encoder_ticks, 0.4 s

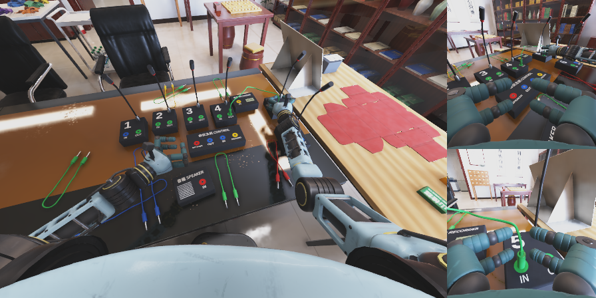R joints 37 2 -1 48 -51 0 141, 777 -255 95, 99 -2 -11, -1 -100 4, 21, tips 19 -19 109, 19 18 109, -19 19 109, -19 -19 109. L joints -35 56 -5 141 -19 -14 148, 426 158 164, 84 -51 -17, -52 -86 0, 24, tips 19 20 109, 19 -20 109, -19 -20 109, -19 20 109. Torso joints 652. Base. Head 2 56. Camera 125 3 580, 56 2 -83, 3 -100 0
2466,2076,2033,2589,1469,2044,3655,21,19,-19,109,19,18,109,-19,19,109,-19,-19,109,1646,2684,1991,3656,1835,1892,3733,24,19,20,109,19,-20,109,-19,-20,109,-19,20,109,652,0,0,2048,2071,2681

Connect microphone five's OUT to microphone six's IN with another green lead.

2464,2077,2030,2594,1471,2042,3655,24,19,-19,109,19,19,109,-19,20,109,-19,-20,109,1645,2683,1991,3655,1834,1893,3733,24,19,20,109,19,-19,110,-19,-20,110,-19,21,109,652,0,0,2048,2071,2681
